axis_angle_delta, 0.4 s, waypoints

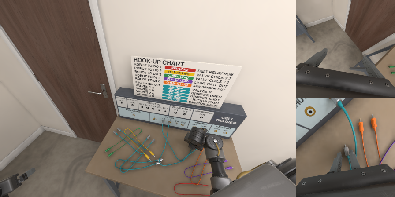R 396 -455 882, 17 -30 -94, -88 -48 0, 24. L 492 431 1043, 68 10 -73, 15 -99 0, 110. Base. Head -22 40. Camera 129 -31 1626, 71 -28 -64, -37 -93 0

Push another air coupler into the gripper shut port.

right position: -0.3 -0.2 -1.6; rotation: 0.19 0.98 -0.02 0.1
left position: 0.0 0.0 0.0
